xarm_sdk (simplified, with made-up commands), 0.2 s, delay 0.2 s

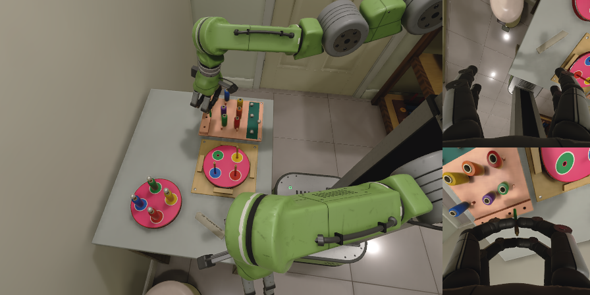R 578 -113 104, 12 -1 -99, 35 94 4, 0, tips 18 -8 130, 18 8 131, -18 5 128, -18 -5 129. L 426 330 164, -1 0 -100, 37 -93 0, 126, tips 18 74 147, 18 -74 147, -18 -74 147, -18 74 147. Base. Camera 468 393 696, 6 -51 -86, -99 -11 -1
right.set_servo_cartesian([577.7, -112.5, 103.6, 177.9, 6.8, 159.6])
right.set_gripper_position(2)
right.move_thumb(18.5, -8.0, 130.0)
right.move_index(18.4, 8.4, 130.8)
right.move_middle(-18.4, 5.2, 128.4)
right.move_ring(-18.4, -5.1, 128.7)
left.set_servo_cartesian([426.1, 330.5, 164.3, -179.8, 0.3, 21.6])
left.set_gripper_position(850)
left.move_thumb(18.4, 74.0, 146.6)
left.move_index(18.4, -74.1, 146.5)
left.move_middle(-18.4, -74.1, 146.5)
left.move_ring(-18.4, 74.1, 146.5)
base.move(0.0, 0.0, 0.0)

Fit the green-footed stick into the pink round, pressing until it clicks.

right.set_servo_cartesian([603.4, -200.3, 94.4, 176.7, 6.3, 161.3])
right.set_gripper_position(0)
right.move_thumb(18.6, 9.7, 115.3)
right.move_index(19.4, -19.6, 106.8)
right.move_middle(-18.4, -18.1, 109.4)
right.move_ring(-18.4, 18.2, 108.7)
left.set_servo_cartesian([425.9, 330.6, 164.3, -179.8, 0.3, 21.6])
base.move(0.1, 0.0, 0.0)
